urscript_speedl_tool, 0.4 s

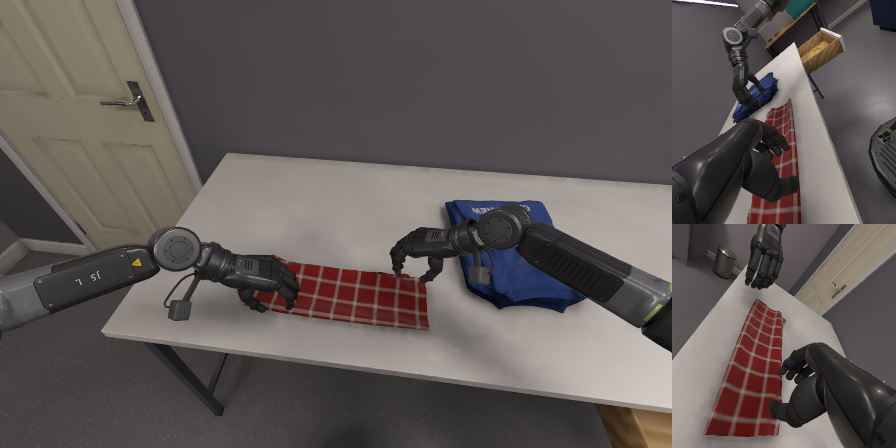R 164 549 402, -9 100 4, -90 -10 42, 40, tips 15 19 124, 21 74 125, 4 74 125, -12 75 122, -28 77 109. L -122 548 324, 15 99 3, -98 16 -12, 39, tips 15 -20 125, 21 -74 125, 4 -74 126, -13 -74 121, -28 -76 109. Base. Head -3 45. Camera 1486, 0 70 71, 100 0 0

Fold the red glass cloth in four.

speedl(in_tool([-0.020, 0.132, 0.049, 0.08, 0.00, -0.19]), a=5) # right
rq_move(135) # right
set_thumb([0.000, -0.004, 0.000]) # right
set_index([0.000, 0.005, 0.000]) # right
set_middle([0.000, 0.006, 0.000]) # right
set_ring([0.000, 0.005, 0.000]) # right
set_little([0.000, 0.006, 0.000]) # right
speedl(in_tool([-0.015, -0.075, 0.056, -0.11, 0.03, 0.24]), a=5) # left
rq_move(138) # left
set_thumb([-0.001, 0.003, 0.000]) # left
set_index([0.000, -0.005, 0.000]) # left
set_middle([0.000, -0.005, 0.000]) # left
set_ring([0.000, -0.005, 0.000]) # left
set_little([0.002, -0.005, 0.000]) # left
set_base([0.000, 0.000, 0.000])
set_head([0.00, 0.00])
